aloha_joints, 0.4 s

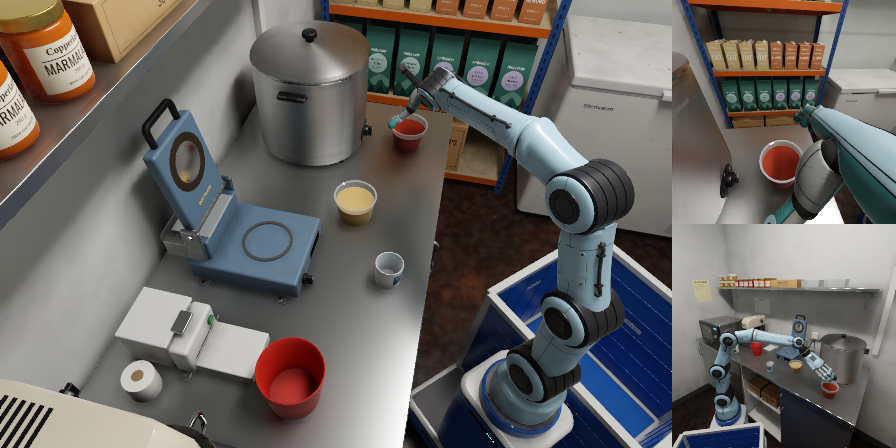R joints 94 2 13 87 -32 41 92, 147 -710 174, 21 -47 -86, -93 -38 -1, 114, tips 17 -44 125, 25 154 125, 5 155 126, -15 156 122, -37 150 98. Camera 896 151 995, -33 -56 -76, -86 51 0
[1.648, 0.030, 0.227, 1.518, -0.560, 0.707, 1.602, 1.00, 0.017, -0.044, 0.125, 0.025, 0.154, 0.125, 0.005, 0.155, 0.126, -0.015, 0.156, 0.122, -0.037, 0.150, 0.098]

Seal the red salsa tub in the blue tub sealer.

[1.713, 0.105, 0.258, 1.479, -0.590, 0.619, 1.612, 1.00, 0.018, -0.044, 0.125, 0.025, 0.154, 0.125, 0.005, 0.154, 0.126, -0.015, 0.156, 0.122, -0.037, 0.150, 0.098]
